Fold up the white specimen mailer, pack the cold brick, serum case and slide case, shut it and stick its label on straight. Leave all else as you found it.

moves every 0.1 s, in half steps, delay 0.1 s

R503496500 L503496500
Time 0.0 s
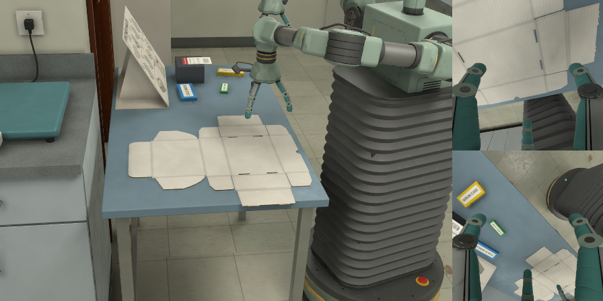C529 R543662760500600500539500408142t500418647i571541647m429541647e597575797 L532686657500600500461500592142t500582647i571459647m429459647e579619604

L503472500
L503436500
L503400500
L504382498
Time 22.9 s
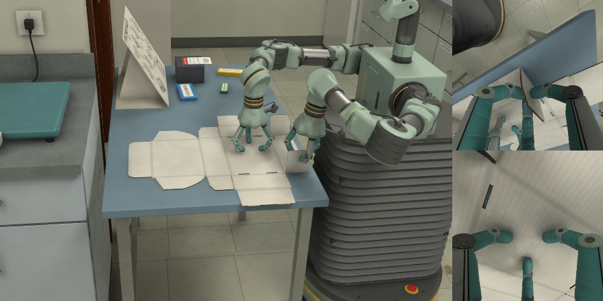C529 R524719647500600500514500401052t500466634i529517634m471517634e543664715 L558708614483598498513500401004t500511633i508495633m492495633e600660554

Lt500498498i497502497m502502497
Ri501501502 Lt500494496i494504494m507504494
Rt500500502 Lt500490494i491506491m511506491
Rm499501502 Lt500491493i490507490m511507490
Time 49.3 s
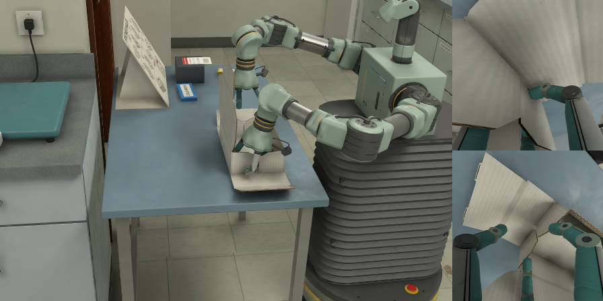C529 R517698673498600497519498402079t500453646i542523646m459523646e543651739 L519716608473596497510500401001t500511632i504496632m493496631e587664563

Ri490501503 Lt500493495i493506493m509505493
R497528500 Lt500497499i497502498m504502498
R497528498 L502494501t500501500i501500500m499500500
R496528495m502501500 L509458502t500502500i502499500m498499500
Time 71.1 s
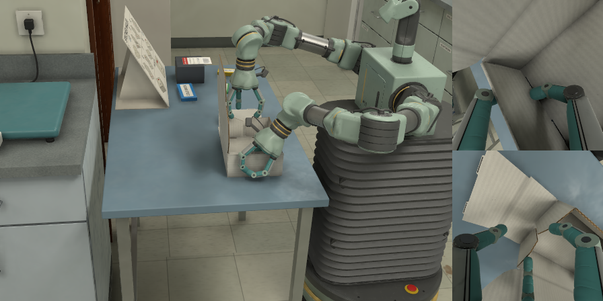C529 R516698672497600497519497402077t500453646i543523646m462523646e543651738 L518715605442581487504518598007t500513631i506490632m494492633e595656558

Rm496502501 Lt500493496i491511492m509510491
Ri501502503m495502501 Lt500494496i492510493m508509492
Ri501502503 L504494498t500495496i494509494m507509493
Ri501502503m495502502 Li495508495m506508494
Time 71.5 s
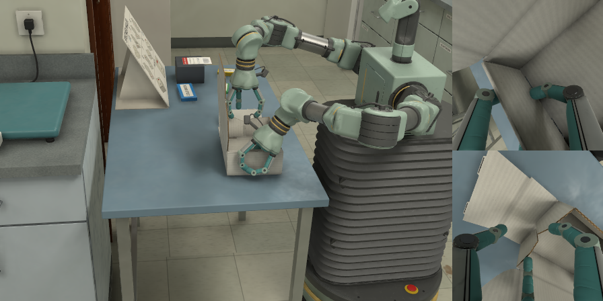C529 R516698672497600497519497402077t500453646i542523646m462523646e543651738 L518713605445583488505517598007t500513632i506490632m494492633e595654559

Ri501502503m495502502 Lt500496497i496507495m505507494
Rm494502501 Li497507496m504507495
Ri501503502m494502501 Lt500497497
Lt500497498i497506497m504506496
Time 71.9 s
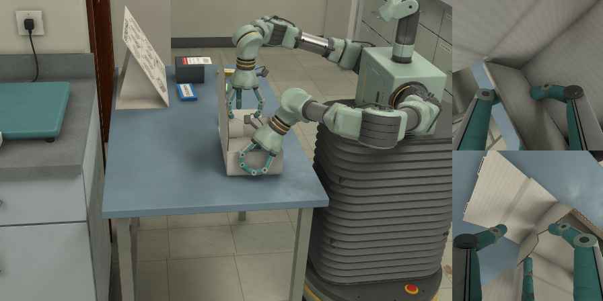C529 R517698672497600497519497402077t500453646i541523647m461523647e543650738 L518713605445583489505517598007t500513632i506490633m494492633e595654559

Rm494501501 L504498498513496503500
Ri501502502 L503500500522484507500t500497498
L504506498522482514500m504506495
Ri501501502 L503510500514488518500i497505497
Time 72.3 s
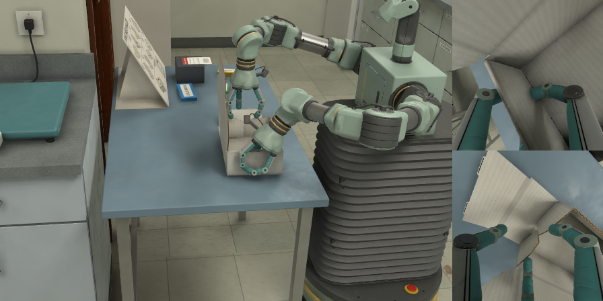C529 R517698672497600497519497402079t500453646i541524647m459524647e542651738 L518713605444582490501513599007t500513632i506490633m494492634e596654558

L502514501505496519500i498506496m503505496
Ri501500502 L500512503501500518500t500496497
L500510503
Ri501499502 L502512501i497506496
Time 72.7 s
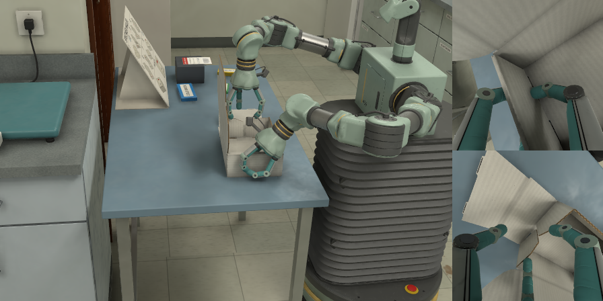C529 R517698671497600497519497402079t500453646i540525647m458524647e542651738 L518714605438578490494508600007t500513632i506492633m493492633e597658556

Ri502499502m497500501 Lt500496497i497507496m505507495
Ri502498502 Lt500495496
hold
Rm497500501 Li496508495
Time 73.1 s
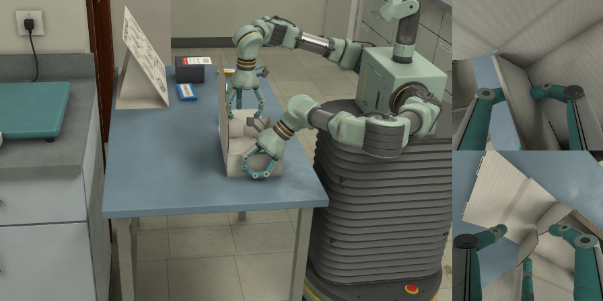C529 R517698672497600497519497402079t500453646i541524646m458524647e542651738 L518714605438577490493508599006t500513632i506492633m493492633e597658556

hold
hold
Rm497501501
hold
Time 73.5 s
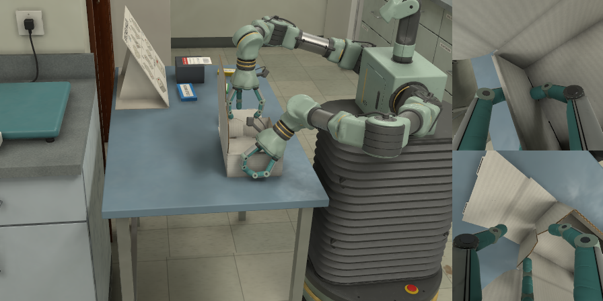C529 R517698672497600497519497402079t500453646i541523646m459523647e542651738 L518714605438577490493508599006t500513632i506492633m493492633e597658556

Rm498501501
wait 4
Ri500500503m498500500
hold
hold
L502518501501504508500
L502526501
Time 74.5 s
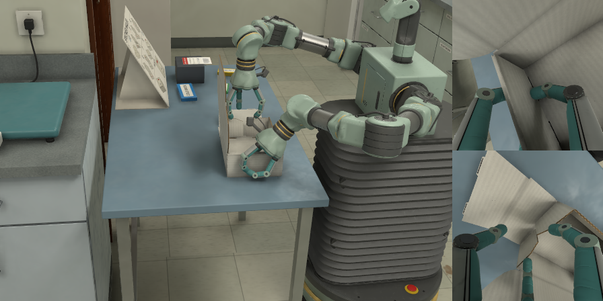C529 R517698672497600497519497402079t500453646i541523646m458524647e542651738 L518714605438577490493508599006t500513632i506492633m493492633e597658556

L502532501500504510500
Rm499500501 L502538501t500496498i495508495m506508494
Rm500500501 L502538501501506508500
L502538501
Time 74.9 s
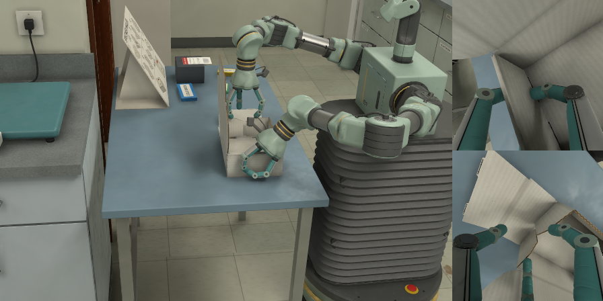C529 R517698672497600497519498402079t500453646i540524646m458524647e542651738 L518714605437577489493508599006t500512631i506491632m494491633e597659556

hold
Rm501500500
hold
Ri502500502
hold
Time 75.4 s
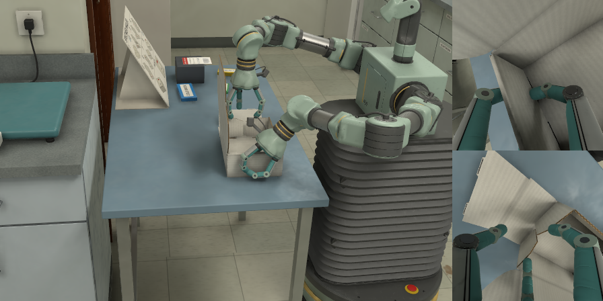C529 R517698672497600497519497402079t500453646i541524646m458524646e542651738 L518715605437577490493507599007t500512631i507490632m494491633e597659556

Rm501500500 L501538498
L501538496
Ri501500503m501500501 L502540494
L502544494
Rm502500501 L502546494
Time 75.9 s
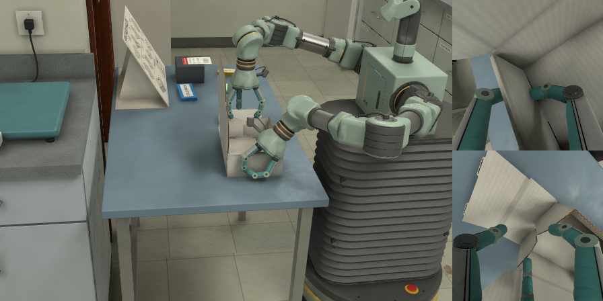C529 R517698672497600497519497402079t500453646i541524646m459523646e542651738 L518715605437577490493508599007t500512631i507490632m494491633e597659556

hold
hold
R497524500506500502500
R497520500504500501500
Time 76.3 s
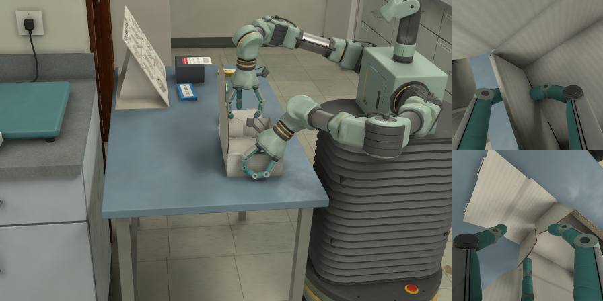C529 R517698672497600497519497402079t500453646i541524647m459523647e542651738 L518715605438578490493508599007t500512631i507490632m495491632e597659556

R497516500503500500500i501499502
R500512500503500500500
R500510500503500500500
hold
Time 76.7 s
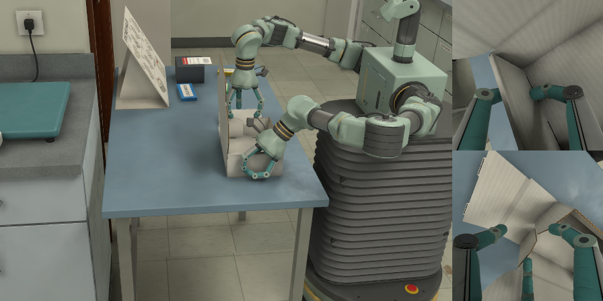C529 R516698672498600496519497402078t500453646i542524648m459524647e542651738 L518715605438578490494508599007t500512631i507490632m495491632e597659556

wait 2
Ri499500500
R501510498504500498500
R504508498504500495500
R504506498i499500499
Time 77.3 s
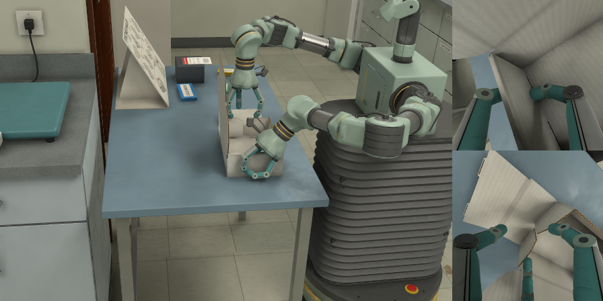C529 R516698672499600497519497402078t500453646i541524648m460523647e542651738 L518715605438578490494508599007t500512631i507490632m495491632e597659556

hold
R503506500502500497500
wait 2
Lt500498499i497505498m502505498
R501506498 Lt500499500i499500500m501500500
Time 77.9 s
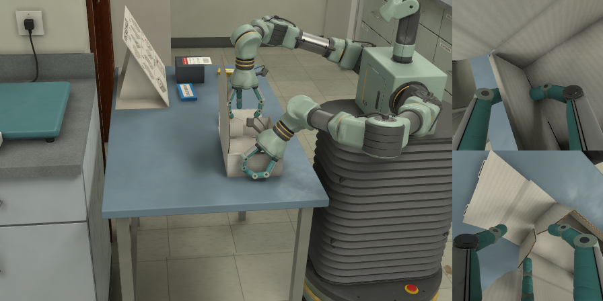C529 R517698672500600497518497402078t500453646i540523647m459523647e543650738 L518715605438578490494508600007t500512631i507490632m495491632e597659556

Lt500501500i499500500m500501500
Lt500501500i500501500m500501500
Lt500500499
Rm502501500 Lt500499500
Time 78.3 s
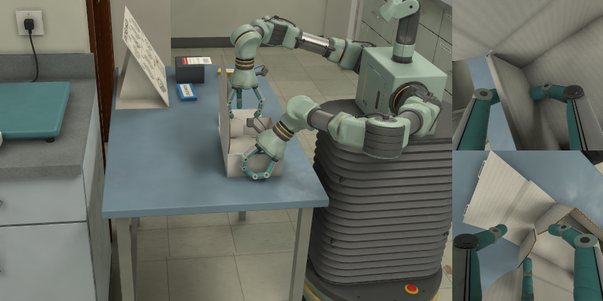C529 R517698672500600497519497402078t500453646i541524647m459523647e543650738 L518715605439578492495507600010t500513631i508488633m494489633e597659556

Li499503499m501502499
hold
hold
L500540490492506514500i498504499m501503498
L500540490483512512500
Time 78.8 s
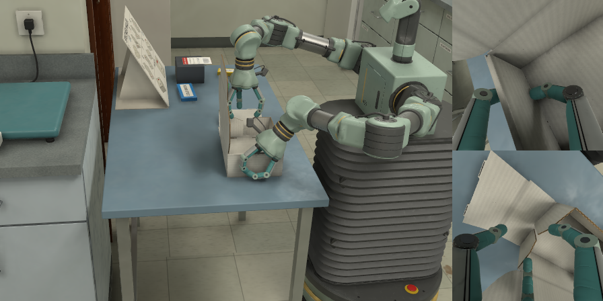C529 R517698672500600497518497402078t500453646i541524647m459524646e543650738 L518715605439579492495507600009t500512632i508488633m494489633e597659556

L499540492476518512500i498505499m501504498
L499540492476518512500
Rm502500500 L499540492481514511500i498505498
L499540492490510513500t500500499i498506498m502504498
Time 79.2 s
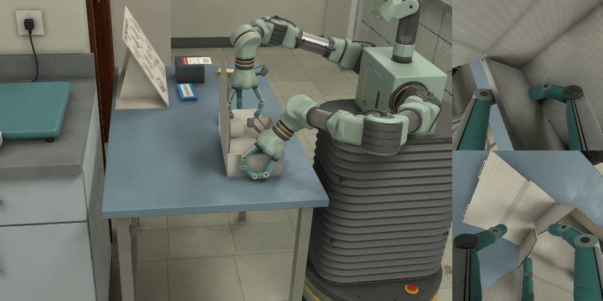C529 R517698672500600497518497402078t500453646i541524647m459524646e543650738 L518715605439578488503518598009t500512632i507488633m494490633e596657558

hold
Rm502500501 Li498507498
Lt500499500i498508498m503504498
Lm503504497
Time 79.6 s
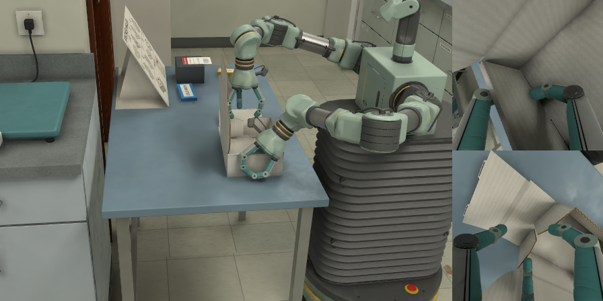C529 R517698672500600497519497402078t500453646i541524647m459524646e543650737 L518715605439578487505521598009t500513631i507488633m494491633e595656558

R503492502501496498500t500508495i493496494m508496494 L496522492511496516500t500509502i508504498m492498498
R509464512498488499500t500512491i490494490m510494489 L491490493531480519500t500520500i518499497m481495497
R521450529494474501500t500509492i494497494m505496494 L489452491541474509500t500523503i526495500m474491500
R538458552489456504500t500504494i496498494m503498494 L494410495533478487500t500513502i526495501m483493503
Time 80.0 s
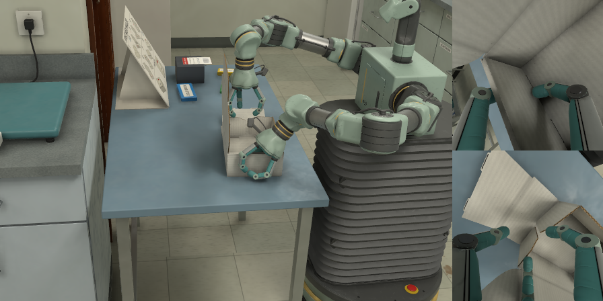C529 R517696673501600497522497402058t500463640i532519639m469519639e543648740 L518715605439578489499512599029t500526632i517489631m482488631e597658556

R552482573484440508500t500502497i498499496m502499496 L509384507520490457500t500504502i512495503m492496504
R560500586481432508500m502499497 L526382525511500430500i501497503m499499503
R559510591481428508500t500501500i499499500m501499500 L530410556506518421500i495498502
R558512588481428508500t500501502i495497498m504497498 L526448591501538423500
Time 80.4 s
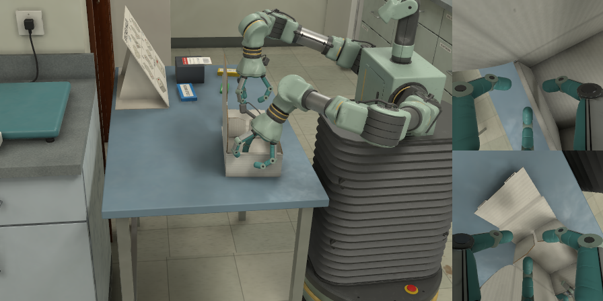C529 R524692682499599490547492412053t500466636i530517635m471517635e544649754 L518701605455589495492502600055t500534635i534483634m470483635e596649560

R555514586482428507500t500499502i500499500m500500499 L521494607500552434500
R552518586481428505500t500500499i501500500m499501500 L516536601499550449500
R542530586481428505500 L509576573498538466500
R532544583480430503500t500500498i501501500 L507606540
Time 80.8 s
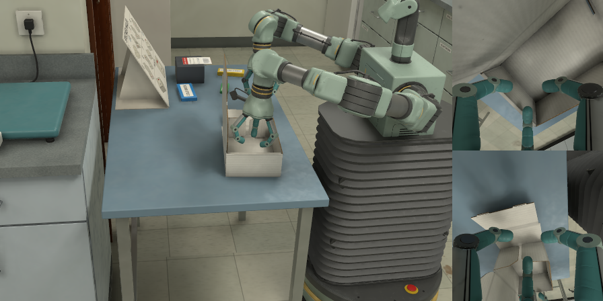C529 R533695695501598479579487440051t500466637i528516635m472516634e549654774 L523697619492600500516501599052t500534635i530483635m471483635e583640576

R519564570482440501500t500500499 L503608515
R510580553488456499500 L503586502
R506576532493474499500 L503556500
R503550515 L503538500
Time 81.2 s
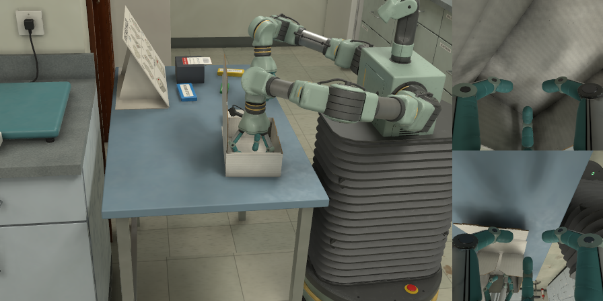C529 R537706708509595470595483474052t500466635i529517635m471517635e556666790 L524715625500600500525500597052t500534635i530483635m471483635e577649578

L503528500
L503522500
L501520498
hold
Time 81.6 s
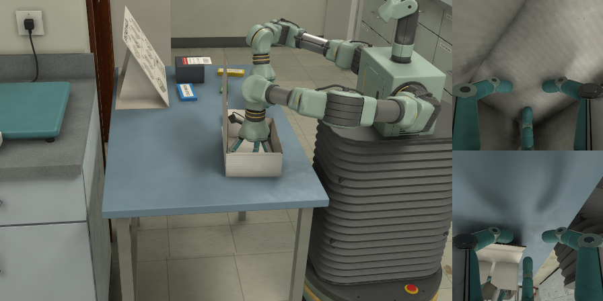C529 R537710709510595470596483478052t500466635i529517635m471517635e556668791 L524718625499600500525500597052t500534634i530482634m471483634e576651578

Li500501501
Lt500500502
Li500501502
Lm500500502
R504498498 Lt500501502
R516498495500506500500 Li500502502m500501502
